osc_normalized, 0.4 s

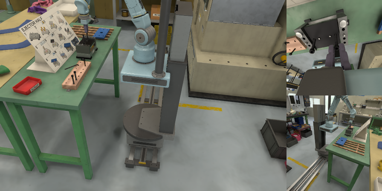R 491 -73 984, 0 -1 -100, 0 -100 1, 12. Base. Camera -92 1323 1597, 8 -77 -63, -99 -14 4

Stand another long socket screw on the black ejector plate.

[0.000, 0.038, -0.009, -0.115, 0.004, 0.000, 0.80, 0.000, 0.000, 0.000]
